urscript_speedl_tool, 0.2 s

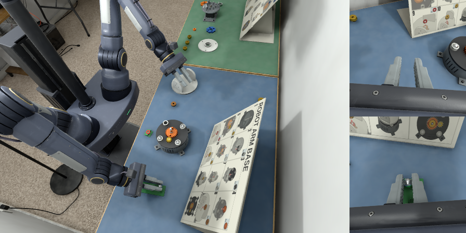R -132 776 199, 78 62 -8, -10 0 -99, 14. L -8 674 615, 57 56 -61, -73 0 -69, 22. Base. Camera 813, -8 84 54, 100 9 0

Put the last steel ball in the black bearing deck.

speedl(in_tool([0.068, -0.153, -0.058, 0.16, 0.00, -0.12]), a=5) # right
rq_move(255) # right
speedl(in_tool([0.000, 0.000, 0.000, 0.00, 0.00, 0.00]), a=5) # left
rq_move(205) # left
set_base([0.000, 0.000, 0.00])
